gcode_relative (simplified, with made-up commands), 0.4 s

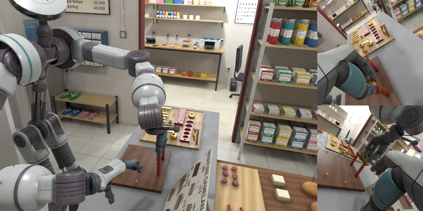R 620 -355 994, 22 43 -87, 37 79 49, 119, tips 21 -14 152, 30 130 154, 6 130 154. L 697 -142 1019, 0 0 -100, 11 -99 0, 9, tips 22 -44 154, 34 -72 155, 10 -73 155. Base. Camera 909 -969 1620, -24 88 -41, 96 28 4

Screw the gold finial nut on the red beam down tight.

T2 G91 G1 X0.0 Y-0.1 Z-1.0 A0.0 B0.0 C-1.0 S0.0
T2 M100 (thumb) 1.6 -13.8 -5.6
T2 M100 (index) -1.9 3.7 -2.9
T2 M100 (middle) -0.9 4.5 -3.1
